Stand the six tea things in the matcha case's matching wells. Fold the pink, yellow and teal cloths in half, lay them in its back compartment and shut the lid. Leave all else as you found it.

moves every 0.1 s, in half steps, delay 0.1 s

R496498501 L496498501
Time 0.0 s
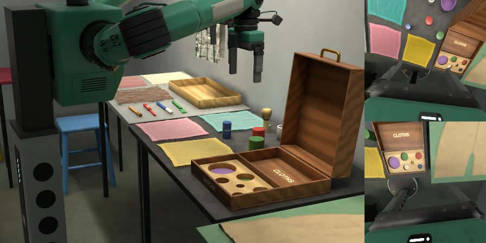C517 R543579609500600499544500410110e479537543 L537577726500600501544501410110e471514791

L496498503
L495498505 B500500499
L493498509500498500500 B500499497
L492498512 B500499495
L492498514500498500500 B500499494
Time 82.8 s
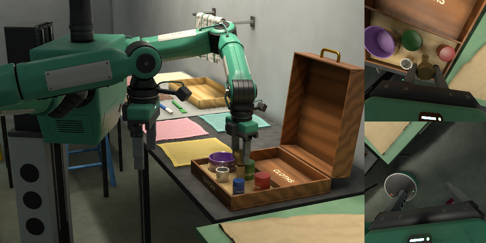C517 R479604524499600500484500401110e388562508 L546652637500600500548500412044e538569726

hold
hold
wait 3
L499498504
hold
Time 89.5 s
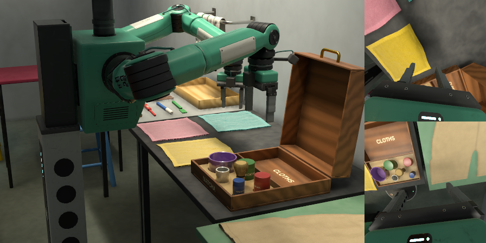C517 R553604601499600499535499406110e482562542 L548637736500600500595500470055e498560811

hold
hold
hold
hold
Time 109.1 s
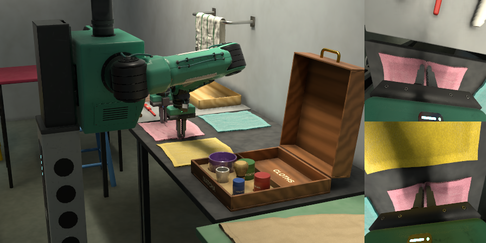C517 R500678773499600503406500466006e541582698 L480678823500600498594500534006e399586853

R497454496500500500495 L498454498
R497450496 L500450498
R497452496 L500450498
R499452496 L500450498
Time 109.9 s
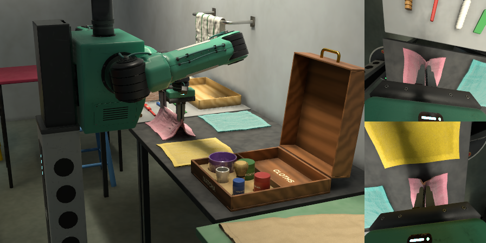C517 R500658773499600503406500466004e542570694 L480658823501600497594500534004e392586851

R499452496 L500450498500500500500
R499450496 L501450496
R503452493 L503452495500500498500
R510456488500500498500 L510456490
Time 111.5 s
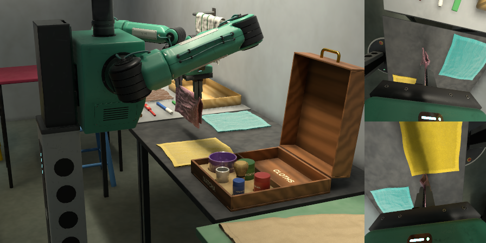C517 R519634758503600504406504466004e551556671 L500633808505600498594496534004e417574854

R514492485 L514492485500500498500
R507494491 L505494493
hold
R498498498
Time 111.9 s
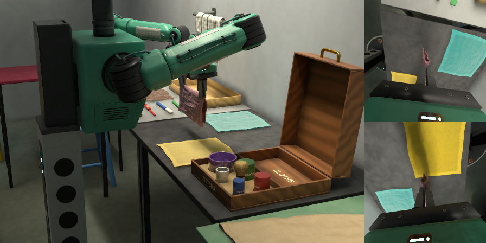C517 R522632756503600504406505466004e552555669 L502632806506600498594495534004e419573854

L500498498502500500500
hold
hold
hold
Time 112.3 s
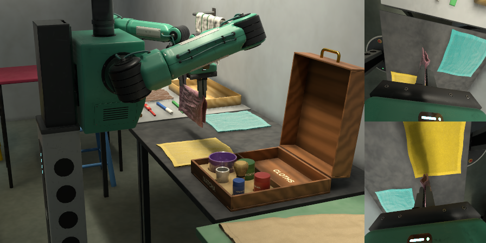C517 R522632756503600504406505466004e552555669 L503632806506600498594495534004e419573854

hold
hold
R511498484 L511498484
R525498469502500498500 L525498469502500498500
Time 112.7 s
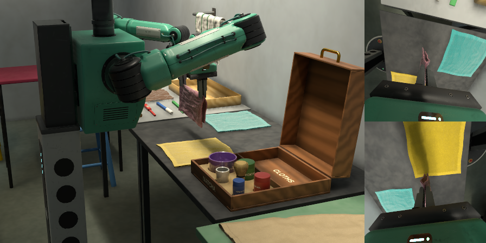C517 R522632756503600504406505466004e552555668 L503632806506600498594495534004e421573854

R543498452 L541498452
R551498443502500498500e516494438 L549498443501500496500
R555498440501500496500 L552496438501500496500
R553498440501500494500 L552496438501500496500
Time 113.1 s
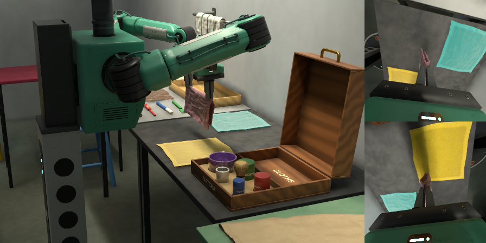C517 R531632746505600506406506466004e555554655 L512632796508600499594493534004e436569852

R551498441 L553498440501500496500
R553496440501500496500 L553498440501500494500e582484472
R555496440501500496500 L553498440e580480468
R554496438501500496500 L553496440503500495500
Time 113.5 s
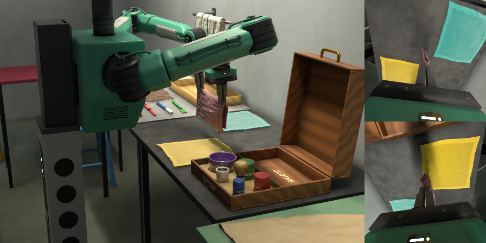C517 R543632733508599506406509466004e557555640 L523632784510599500594490534004e453565846

R553498440501500496500 L553496440
R553498440501500496500 L553498440501500496500
R552498438501500494500e495504436 L552498438501500496500
R550498439e493504436 L550496439501500494500
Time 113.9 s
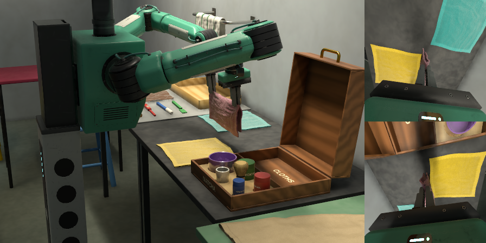C517 R555632721510599507407512466004e557556625 L535632771512599502593488534004e470563838

R548496439501500496500e491506437 L546496437
R546498435501500496500e489510435 L544498436501500496500
R544498436501500496500e487510435 L543500434503500495500
R541498434501500496500e485512438 L541500434
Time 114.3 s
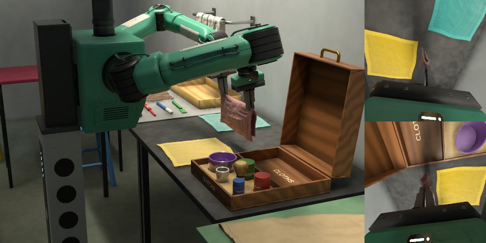C517 R565632707513599508407515466004e554558610 L546632758515599503593485534004e484561827

R539498432501500494500e483514436 L539498432501500494500
R537500431e481516436 L537498431501500494500
R535500431501500496500e477512439 L535498429
R535500429501500496500 L533500429501500496500
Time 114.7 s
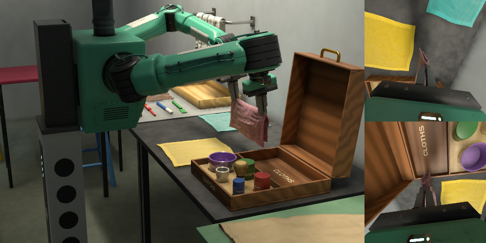C517 R574632693515598509408517466004e550560596 L555632743517598504593482534004e495561815

R533498429501500496500 L531500430501500494500
R530498428501502496500 L531500430501500494500
R531500430501502494500 L531500430501500496500
R533500429e469514447 L531500430501500496500
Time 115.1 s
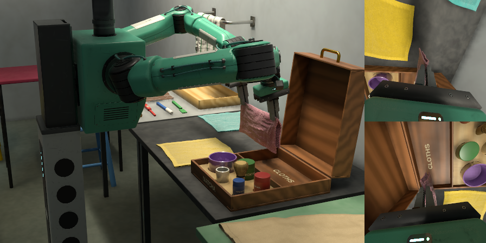C517 R581632677518598510408520467004e543564582 L562633728520598505592480533004e504561801

R533500431499500496500e470512452 L531500430
R533498431501500496500e471514458 L533500431501500496500
R535500433 L535502433
R537502433501500496500 L537502433499500496500
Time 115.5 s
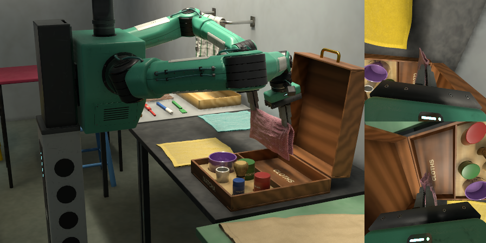C517 R589633662520597511408522467004e536567572 L569633712521598506592478533004e512563786

R542506438 L542506438499500494500
R547510445499500496500 L547510443501500494500
R549514457499500496500 L549514457
R550516469 L550516469
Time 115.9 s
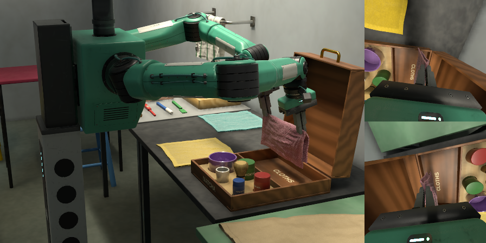C517 R598635649521597511409524467004e533571568 L579635699523597506591476533004e516567771

R539512481 L539514481
R525508490 L525508490
R511502496 L510502496
R502496500
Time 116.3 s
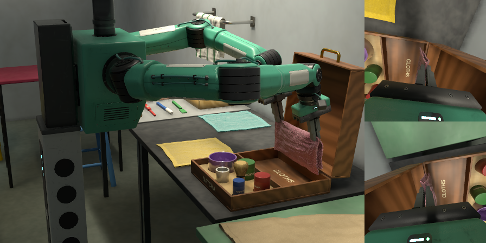C517 R606638645522597511409524467004e534572569 L587638695524597506591476533004e518570765

R498496500502500498500
R496496501
Re503492506
hold
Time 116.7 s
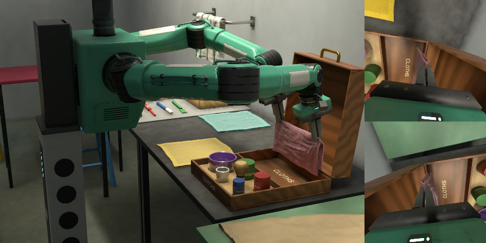C517 R606638645522597512409525467004e534571569 L587638695524597506591475533004e518570765

R498496502
hold
hold
R496496503 L498498502
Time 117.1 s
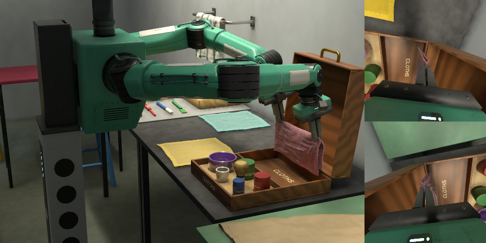C517 R606638645522597512409525467004e534571569 L587638695524597506591475533004e518570765

R497496505
L496498503
hold
hold
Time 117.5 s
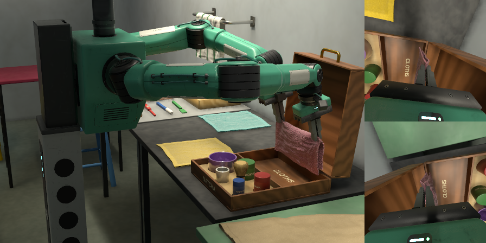C517 R606638645522597512409525467004e534571569 L587638695524597506591475533004e518570765

hold
hold
hold
hold
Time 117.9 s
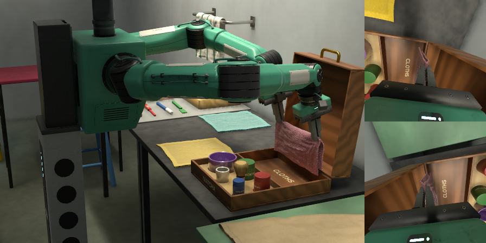C517 R606638645522597512409525467004e534571569 L587638695524597506591475533004e518570765

hold
R498504502 L500504502500500498500
R498512502 L503510504
R500520502 L505518505
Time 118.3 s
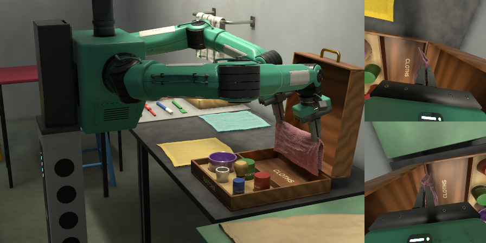C517 R606640645522597512409525467004e534571569 L588640695524597506591475533004e518571765

R502524502500500500500 L505524505
R498526500 L500526502
R492526499 L496526501
R485522496 L487522498
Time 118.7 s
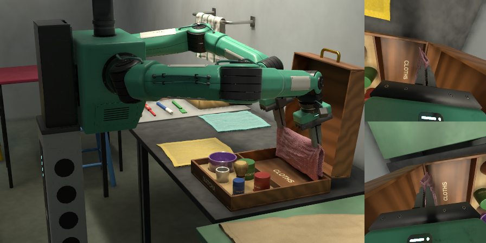C517 R606646645522597512409524467004e535573570 L588645696524597506591475533004e518574765

R481518495 L481520495e500508500
R477516494 L477516494e500504500
R475516494498500500500 L477516494e498504502
R476518492 L477518494e500510500
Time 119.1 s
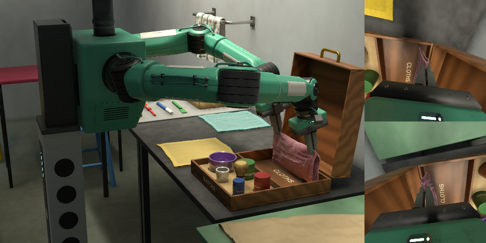C517 R602650644522597511409524467004e533574568 L584650694525597506591475533004e518575765

R476518492 L477518494498500500500e502508498
R476518492500500500500 L475516494498500502500e502508498
R477516494500500502500 L475516494
R477516494 L477518494500500502500
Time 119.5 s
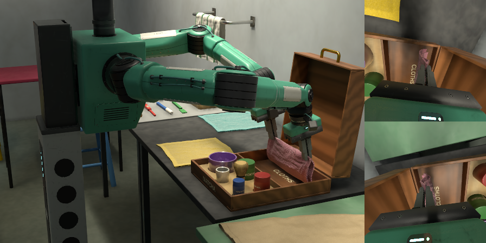C517 R598654642521597511409523467004e531576565 L580654693523597505591476533004e518576766

R477518494 L477518494
R477518494498500502500 L477518494498500502500
R477518494 L477520494
R479518494 L479520494
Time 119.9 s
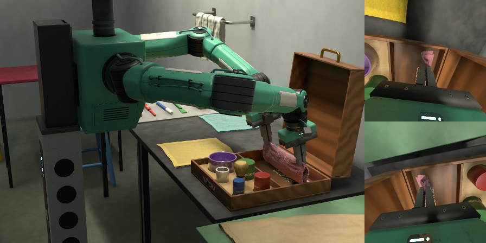C517 R593658641519598510408521467004e530578564 L575658691522598504592478533004e518578766

R477520494498500502500 L479518494500500502500
R477520494 L479518494
R479520494498500502500 L477520494498500502500
R479518494 L477520494498500502500
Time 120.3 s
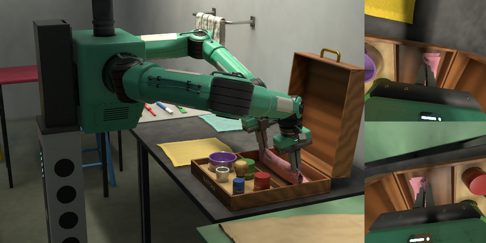C517 R589663639517598509408519467004e528579562 L571663689520598504592480533004e518580766

R479518494500500502500 L479520495498500502500
R479520494500500502500 L479520494498500502500
R479520494498500502500 L479520494498500502500
R479520495498500502500 L479520494
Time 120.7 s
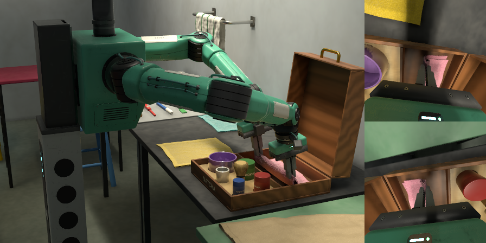C517 R585668637515598509407518466004e527581561 L567668688518598503592482534004e519583766

R479520495498500502500 L479520495498500502500
R481518495498500502500 L481520495
R483516495 L483516497500500502500
R487512496500500502500 L487512496500500502500
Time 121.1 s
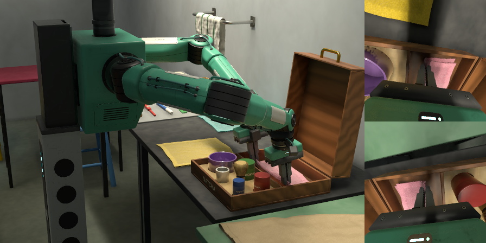C517 R581672636514599508407516466004e526582560 L563672687517599503593484534004e519586765

R489508498 L489508498
hold
hold
L498498502
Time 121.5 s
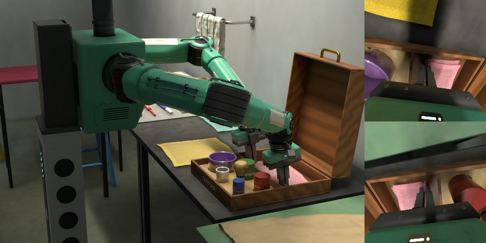C517 R580674636513599508407515466004e526582560 L562674686516599503593484534004e519586765

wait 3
R498498500498500500516 L498498500500500500516
Re507494507
R498498500500500500500
hold
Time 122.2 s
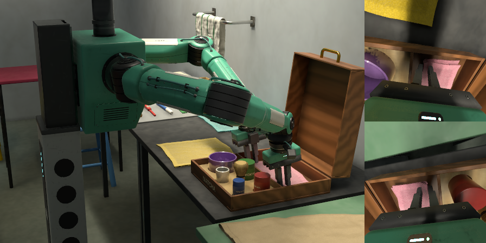C517 R580674636513599508407515466020e526582560 L562674686516599503593484534020e519587765

hold
hold
R496478501 L496478503
R496454501 L496456501
